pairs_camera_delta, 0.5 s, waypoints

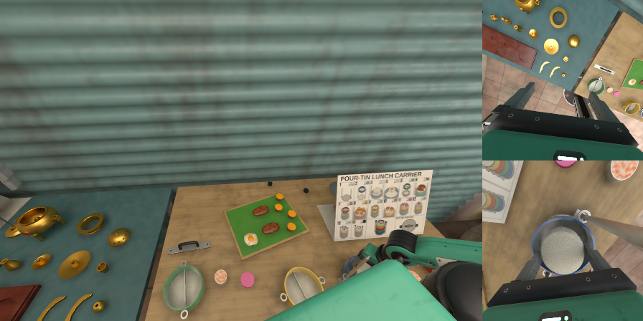R 453 399 636, 0 76 65, 70 46 -54, 86. L -548 63 371, 0 77 64, 94 -22 26, 110. Base. Head -20 40. Camera 788, 0 -76 -65

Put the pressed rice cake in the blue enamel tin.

R: position x=+1 y=+21 z=+17 rotation rx=-0.4 ry=-0.4 rz=+0.4 grip=-1 | L: position x=+0 y=+0 z=+0 rotation rx=+0.0 ry=+0.0 rz=+0.0 | base forward=+0 left=+0 turn_left=+0.0 | head pan=+1.0 tilt=+0.4
